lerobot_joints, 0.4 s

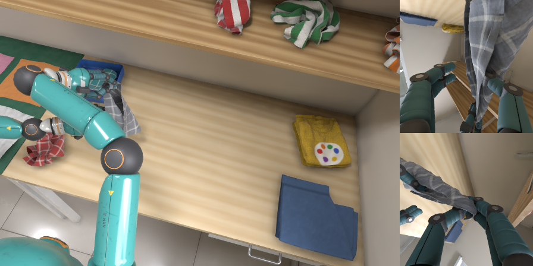R joints 148 30 -84 69 69 -108 86, 620 -25 1170, 64 -46 -61, 59 -22 78, 0, tips 0 -1 144, 12 4 148, -12 3 147. L joints 116 72 -90 118 -28 -14 36, 579 -15 1048, 53 -84 -11, 85 53 1, 40, tips 0 29 146, 12 -28 147, -12 -28 147. Torso joints 380. Base. Camera 111 -402 1842, 53 8 -84, 25 -97 6
{"right_j1.pos": 148.1, "right_j2.pos": 29.8, "right_j3.pos": -84.5, "right_j4.pos": 69.4, "right_j5.pos": 69.5, "right_j6.pos": -108.4, "right_j7.pos": 86.4, "right_grip.pos": 0, "right_thumb_x.pos": 0.0, "right_thumb_y.pos": -1.1, "right_thumb_z.pos": 144.5, "right_index_x.pos": 11.5, "right_index_y.pos": 4.2, "right_index_z.pos": 148.3, "right_middle_x.pos": -11.5, "right_middle_y.pos": 3.0, "right_middle_z.pos": 146.7, "left_j1.pos": 116.3, "left_j2.pos": 72.3, "left_j3.pos": -89.9, "left_j4.pos": 117.7, "left_j5.pos": -28.2, "left_j6.pos": -14.1, "left_j7.pos": 35.7, "left_grip.pos": 32, "left_thumb_x.pos": 0.0, "left_thumb_y.pos": 29.3, "left_thumb_z.pos": 145.7, "left_index_x.pos": 11.5, "left_index_y.pos": -28.1, "left_index_z.pos": 146.7, "left_middle_x.pos": -11.5, "left_middle_y.pos": -27.9, "left_middle_z.pos": 146.8, "t1.pos": 380.2, "forward.pos": 0.0, "left.pos": 0.0, "turn_left.pos": 0.0}

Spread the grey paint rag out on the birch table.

{"right_j1.pos": 148.1, "right_j2.pos": 29.8, "right_j3.pos": -84.5, "right_j4.pos": 69.4, "right_j5.pos": 69.5, "right_j6.pos": -108.4, "right_j7.pos": 86.4, "right_grip.pos": 0, "right_thumb_x.pos": 0.0, "right_thumb_y.pos": 26.1, "right_thumb_z.pos": 125.6, "right_index_x.pos": 11.5, "right_index_y.pos": -21.2, "right_index_z.pos": 131.7, "right_middle_x.pos": -11.5, "right_middle_y.pos": -21.3, "right_middle_z.pos": 132.6, "left_j1.pos": 114.0, "left_j2.pos": 71.7, "left_j3.pos": -89.1, "left_j4.pos": 117.5, "left_j5.pos": -29.5, "left_j6.pos": -14.8, "left_j7.pos": 35.4, "left_grip.pos": 32, "left_thumb_x.pos": 0.0, "left_thumb_y.pos": 29.9, "left_thumb_z.pos": 145.7, "left_index_x.pos": 11.5, "left_index_y.pos": -28.7, "left_index_z.pos": 146.7, "left_middle_x.pos": -11.5, "left_middle_y.pos": -28.5, "left_middle_z.pos": 146.8, "t1.pos": 380.2, "forward.pos": 0.0, "left.pos": 0.0, "turn_left.pos": 0.0}
